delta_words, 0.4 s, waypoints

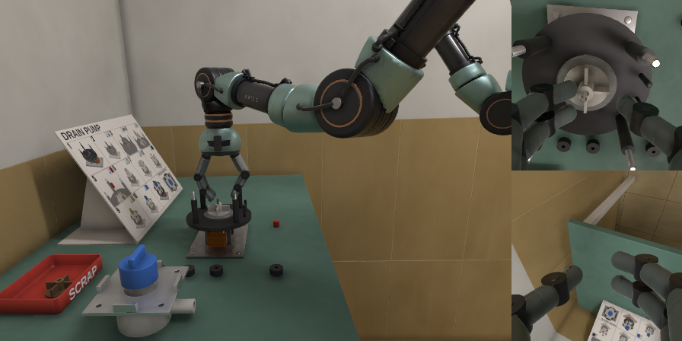R 351 38 1032, -37 84 40, 4 44 -90, 24, tips 0 -21 145, 12 20 146, -12 20 146. L -82 233 730, -1 100 0, 100 1 -3, 34, tips 0 26 145, 12 -25 146, -12 -25 146. Base. Camera 349, -1 24 97, 100 3 0

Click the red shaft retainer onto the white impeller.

R right 1t500499500i500500500m500500500 L right 60 up 81 away 33 tipaway 4 tipleft 4 close 1t500500500i500501500m500500500 B500500500
